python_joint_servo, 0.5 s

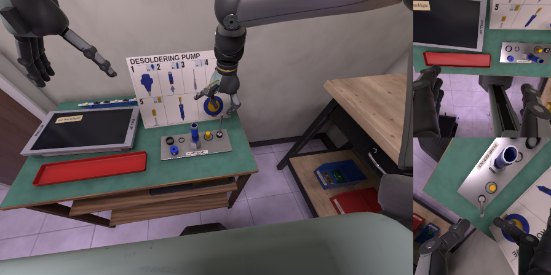R joints 125 21 -120 99 -69 29 117, 538 -113 183, 0 0 -100, 68 73 0, 38, tips 0 -29 145, 23 102 129, 0 27 147, -23 102 129. L joints 156 28 -137 96 -81 53 -132, 499 257 371, 0 0 -100, 0 -100 0, 126, tips 0 76 145, 23 -74 147, 0 -74 147, -23 -74 147. Torso joints 643. Camera 128 -8 580, 58 -7 -81, -11 -99 0
right.servo_j([2.178, 0.372, -2.086, 1.723, -1.211, 0.510, 2.047])
right.gripper.move(0.038)
right.move_thumb(0.000, -0.029, 0.145)
right.move_index(0.023, 0.102, 0.129)
right.move_middle(0.000, 0.027, 0.147)
right.move_ring(-0.023, 0.102, 0.129)
left.servo_j([2.716, 0.496, -2.395, 1.681, -1.409, 0.918, -2.306])
left.gripper.move(0.126)
left.move_thumb(0.000, 0.076, 0.145)
left.move_index(0.023, -0.074, 0.147)
left.move_middle(0.000, -0.074, 0.147)
left.move_ring(-0.023, -0.074, 0.147)
torso.move(0.643)

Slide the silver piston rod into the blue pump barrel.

right.servo_j([2.158, 0.375, -2.089, 1.728, -1.202, 0.487, 2.051])
right.gripper.move(0.028)
right.move_thumb(0.000, -0.024, 0.145)
right.move_index(0.023, 0.102, 0.130)
right.move_middle(0.000, 0.021, 0.147)
right.move_ring(-0.023, 0.102, 0.130)
left.servo_j([2.716, 0.496, -2.396, 1.680, -1.409, 0.918, -2.307])
